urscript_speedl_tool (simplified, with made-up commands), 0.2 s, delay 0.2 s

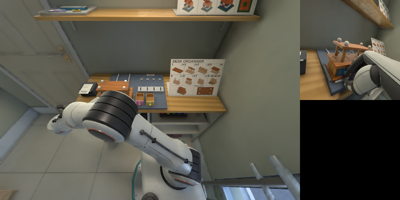R -342 600 448, -1 85 53, 70 -38 61, 8, tips 21 52 176, 33 81 178, 9 81 178, -14 57 94, -31 55 85. Base. Camera 655, 0 77 64, 100 0 0

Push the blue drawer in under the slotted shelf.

speedl(in_tool([0.003, 0.005, 0.003, 0.00, 0.00, 0.00]), a=5)
rq_move(223)
set_thumb([0.000, 0.000, 0.000])
set_index([-0.003, -0.005, -0.001])
set_middle([0.000, 0.000, 0.000])
set_ring([0.000, 0.000, 0.000])
set_little([0.000, 0.000, 0.000])
set_base([0.000, 0.000, 0.00])
